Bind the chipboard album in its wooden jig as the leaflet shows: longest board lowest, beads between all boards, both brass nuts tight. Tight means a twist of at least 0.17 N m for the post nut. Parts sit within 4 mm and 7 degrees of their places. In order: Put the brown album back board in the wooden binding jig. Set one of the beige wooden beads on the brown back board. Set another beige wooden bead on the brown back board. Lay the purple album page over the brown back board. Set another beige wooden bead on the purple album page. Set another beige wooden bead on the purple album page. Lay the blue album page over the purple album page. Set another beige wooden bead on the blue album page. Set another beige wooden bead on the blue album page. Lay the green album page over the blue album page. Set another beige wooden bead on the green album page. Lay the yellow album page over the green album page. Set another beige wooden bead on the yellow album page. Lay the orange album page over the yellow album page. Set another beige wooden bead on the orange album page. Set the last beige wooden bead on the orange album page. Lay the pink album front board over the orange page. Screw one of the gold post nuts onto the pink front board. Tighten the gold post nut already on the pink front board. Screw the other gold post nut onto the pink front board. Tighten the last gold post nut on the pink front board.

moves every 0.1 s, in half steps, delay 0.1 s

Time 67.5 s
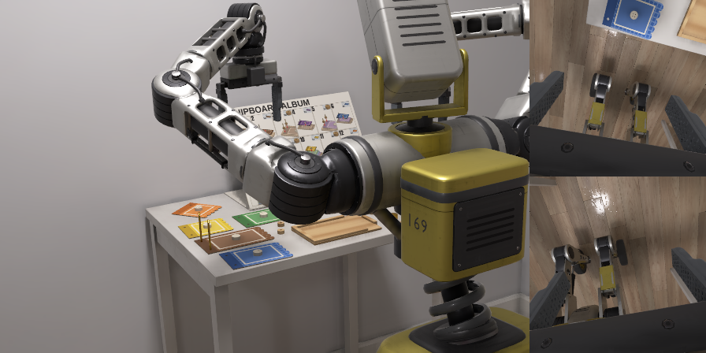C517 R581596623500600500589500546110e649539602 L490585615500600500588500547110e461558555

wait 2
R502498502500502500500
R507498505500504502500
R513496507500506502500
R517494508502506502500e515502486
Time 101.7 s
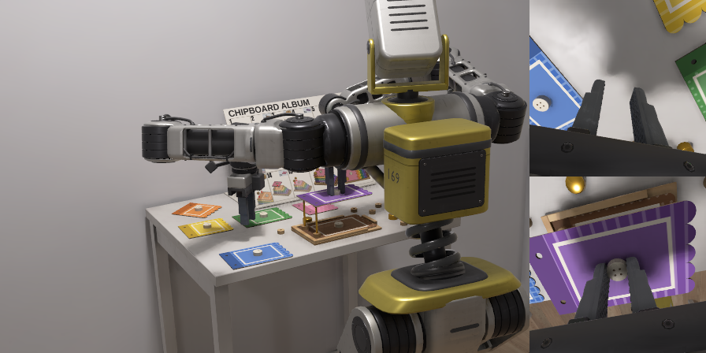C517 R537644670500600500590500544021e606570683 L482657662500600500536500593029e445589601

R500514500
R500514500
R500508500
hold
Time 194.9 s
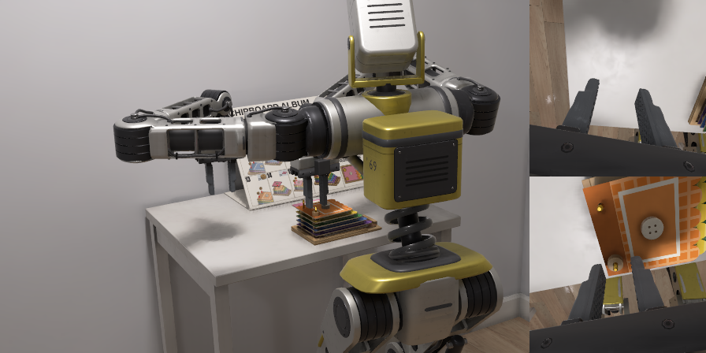C517 R525645656500600500589500546029e580567697 L468635656500600500595500533040e433585593

R558492568500504500500e581488526
R565500578500504500500
R567502577500504500500
R567506577500506498500
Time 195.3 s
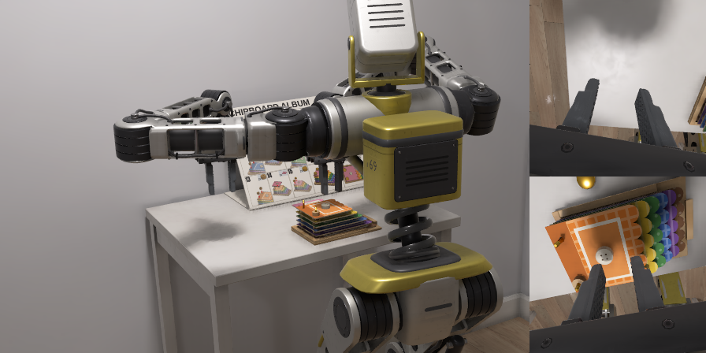C517 R537642670500600500590501543029e597565703 L468635656500600500595500533040e433585593

R567512577500506498500
R564520576500504500500
R564528576502504500500e576516498
R564532576502504498500e570516495
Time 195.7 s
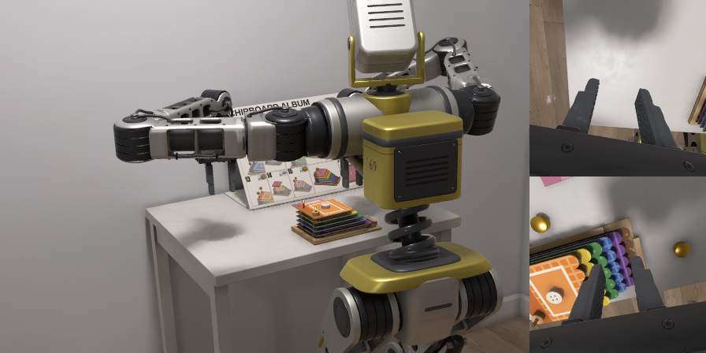C517 R551645687499600499592501539029e618568705 L468635656500600500595500533040e433585593

R562534576502504500500e568522493
R564534574500506500500e561522489
R564534574
R562534574500504500500
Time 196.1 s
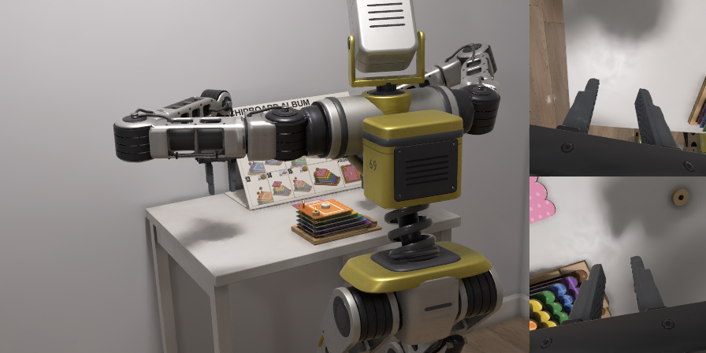C517 R565652704500600499593500536029e633572704 L468635656500600500595500533040e433585593

R558530570502504500500
R546524553502504498500
R530516535
R514508517
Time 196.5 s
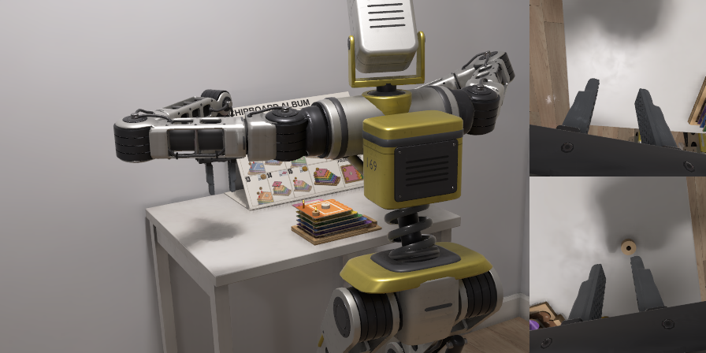C517 R578659719500600500594500533029e642577701 L468635656500600500595500533040e433585593

R505502506
hold
hold
R500516500
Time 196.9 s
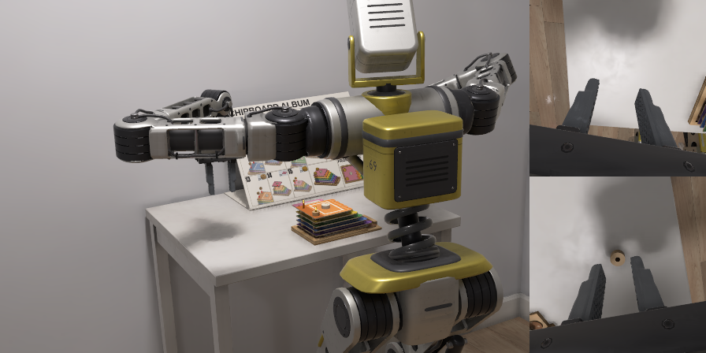C517 R580660721500600500594500533029e643578701 L468635656500600500595500533040e433585593

R500532498
R500534498
R500528500
R500516502
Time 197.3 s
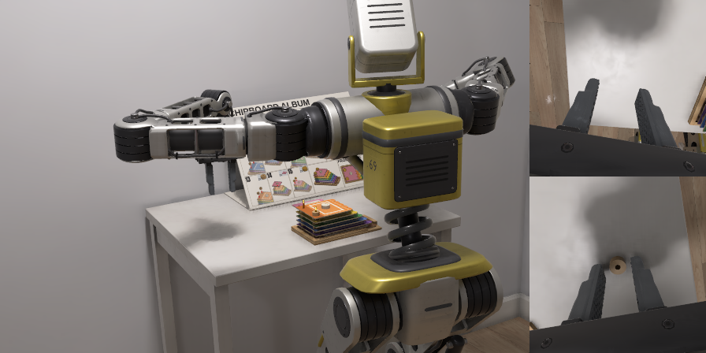C517 R580666721500600500594500533029e642580702 L468635656500600500595500533040e433585593

R500506500
hold
R500500498500500500480
hold
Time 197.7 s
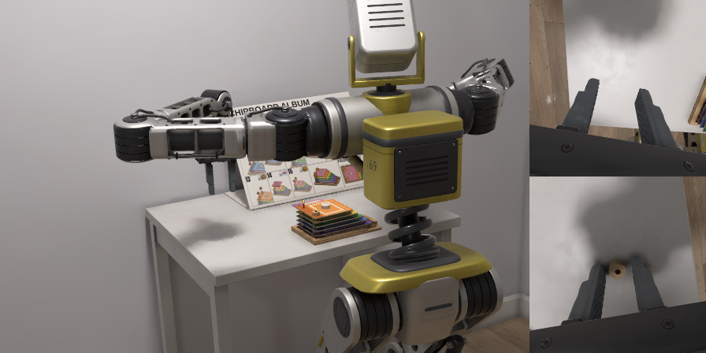C517 R580667721500600500594500533029e642581702 L468635656500600500595500533040e433585593

hold
hold
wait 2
R498480498e502484498
R493458495e504472496
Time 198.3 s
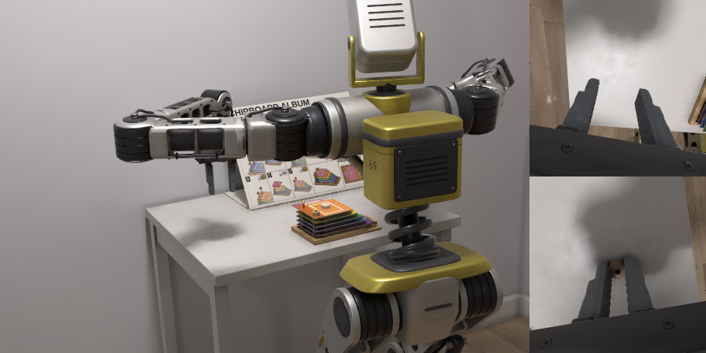C517 R580667721500600500594500533016e642581702 L468635656500600500595500533040e433585593

R476434480
R458420466500498500500
R445418458500496500500
R439422452498496500500
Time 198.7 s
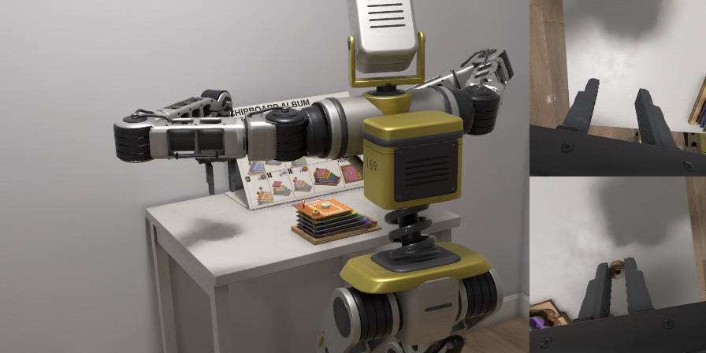C517 R574654717500600500594500534016e640574701 L468635656500600500595500533040e433585593

R432436445498496500500
R425454440500496500500e435464509
R419474436500494500500e421472510
R414490433e412484509
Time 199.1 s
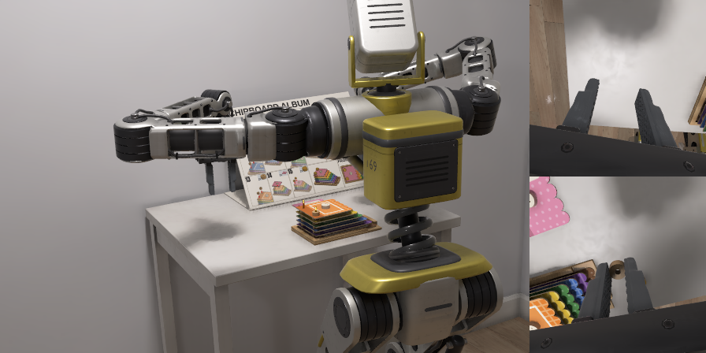C517 R560640705500600500593500536016e629566703 L468635656500600500595500533040e433585593

R414500431498496500500e406492506
R414502431500494502500e401494498
R414500429500494502500e403496492
R414500431498494502500e402498484
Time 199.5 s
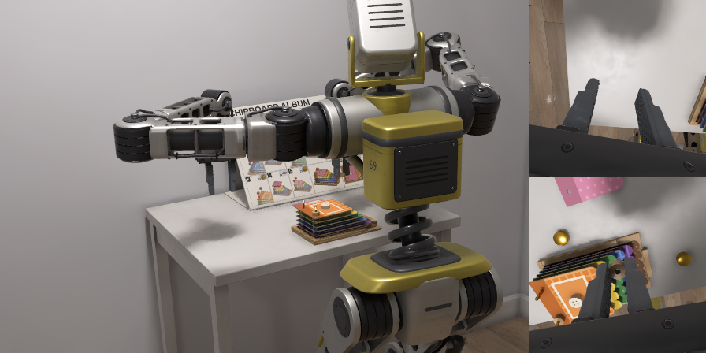C517 R541639689501600500591499540016e608563704 L468635656500600500595500533040e433585593

R414500433498494502500e403502478
R419500434500496500500
R438500448500496500500
R460500466
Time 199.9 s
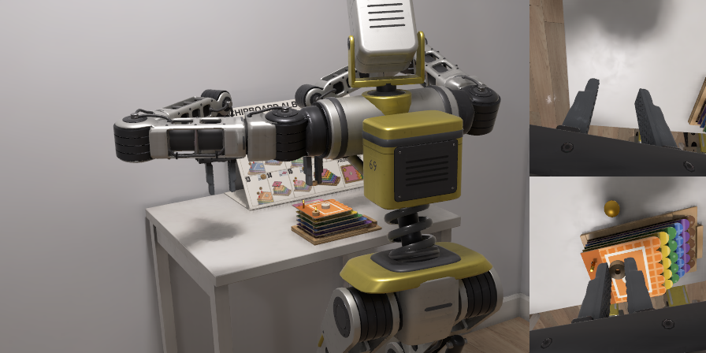C517 R522639674501600500590499544016e586564699 L468635656500600500595500533040e433585593

R480500486
R494500497
hold
hold
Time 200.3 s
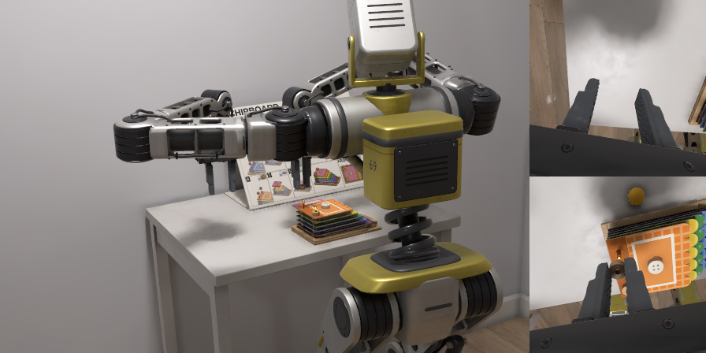C517 R516639669500600500589500545016e580564697 L468635656500600500595500533040e433585593

hold
hold
R502500502
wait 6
R500516498
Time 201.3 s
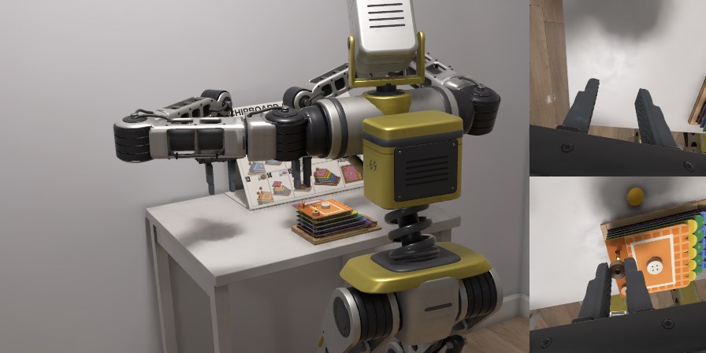C517 R517639670500600500589500545016e581564697 L468635656500600500595500533040e433585593

R502532496
R502532496
R502526498
R500522500
